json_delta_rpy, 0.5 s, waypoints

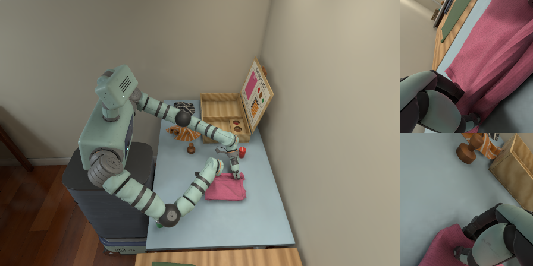R 508 -54 16, -1 -12 -99, 6 99 -12, 4, tips 13 33 102, 18 49 104, 3 52 104. L 651 -52 16, 22 -9 -97, -10 99 -12, 5, tips 14 -33 103, 17 -50 104, 3 -51 104. Base. Camera 421 -772 1042, 3 72 -70, 100 -2 2

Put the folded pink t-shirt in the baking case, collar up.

{"right": {"position": {"x": 1.5, "y": -4.4, "z": 8.5}, "rotation": {"roll": 1.5, "pitch": 0.1, "yaw": 0.4}, "grip": 0.00, "thumb": {"thumb_x": 1.9, "thumb_y": 9.9, "thumb_z": -3.4}, "index": {"index_x": -0.4, "index_y": -7.6, "index_z": -2.9}, "middle": {"middle_x": 0.2, "middle_y": -3.5, "middle_z": -1.2}}, "left": {"position": {"x": 2.1, "y": -3.1, "z": 6.4}, "rotation": {"roll": 1.5, "pitch": 0.4, "yaw": -0.5}, "grip": 0.00, "thumb": {"thumb_x": 0.0, "thumb_y": -10.0, "thumb_z": -4.0}, "index": {"index_x": -0.1, "index_y": 8.4, "index_z": -2.8}, "middle": {"middle_x": 0.2, "middle_y": 3.1, "middle_z": -1.4}}, "base": {"forward": 0.1, "left": -0.1, "turn_left": 0.0}}
